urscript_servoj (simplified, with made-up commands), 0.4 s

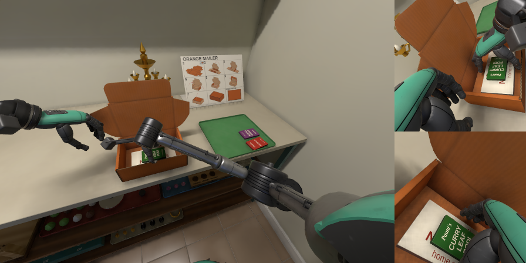R joints 52 16 -55 101 15 -92 55, 532 5 856, 0 0 -100, 100 0 0, 96, tips 15 -12 123, 21 104 125, 4 106 125, -12 107 121, -28 104 102. L joints 45 29 -12 100 66 -92 -22, 540 167 962, -1 -15 -99, -61 79 -11, 31, tips 15 -24 124, 21 -70 125, 4 -70 125, -12 -71 122, -28 -73 109. Torso joints 228. Base. Head -19 33. Camera 147 -29 1287, 70 -28 -66, -33 -94 5
right: servoj([0.9104, 0.2723, -0.9564, 1.7600, 0.2543, -1.6066, 0.9667])
right: rq_move(0)
right: set_thumb([0.015, -0.012, 0.123])
right: set_index([0.021, 0.104, 0.125])
right: set_middle([0.004, 0.106, 0.125])
right: set_ring([-0.012, 0.107, 0.121])
right: set_little([-0.028, 0.104, 0.102])
left: servoj([0.7849, 0.5132, -0.2043, 1.7456, 1.1604, -1.6009, -0.3805])
left: rq_move(172)
left: set_thumb([0.015, -0.024, 0.124])
left: set_index([0.021, -0.070, 0.125])
left: set_middle([0.004, -0.070, 0.125])
left: set_ring([-0.012, -0.071, 0.122])
left: set_little([-0.028, -0.073, 0.109])
set_torso([0.228])
set_base([0.000, 0.000, 0.0000])
set_head([-0.3378, 0.5799])

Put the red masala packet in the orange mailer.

right: servoj([0.9916, 0.3055, -0.8761, 1.8492, 0.3753, -1.7080, 0.8824])
right: set_thumb([0.015, -0.012, 0.122])
right: set_index([0.021, 0.106, 0.125])
right: set_ring([-0.012, 0.106, 0.122])
left: servoj([0.7848, 0.5122, -0.2062, 1.7454, 1.1587, -1.6001, -0.3799])
left: rq_move(173)
left: set_thumb([0.015, -0.023, 0.124])
left: set_ring([-0.012, -0.070, 0.122])
set_base([0.000, 0.000, -0.0002])
